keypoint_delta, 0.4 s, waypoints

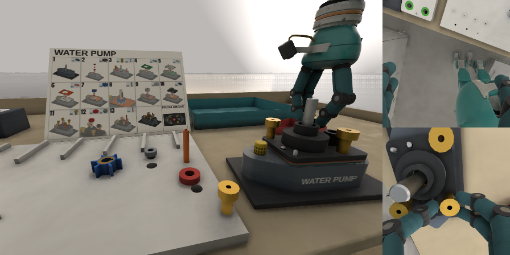R 235 77 301, 1 100 -1, -3 1 100, 22, tips 0 -18 145, 12 20 147, -12 20 146. L -355 -210 -18, 0 100 0, 88 0 48, 126, tips 0 75 145, 12 -74 147, -12 -74 147. Base. Head -29 18. Camera 188, 0 31 95, 100 0 0

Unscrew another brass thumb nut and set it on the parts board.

R500500500487500506511500494t500501500i500500500m500499500 L500500500 B500500500 E501499
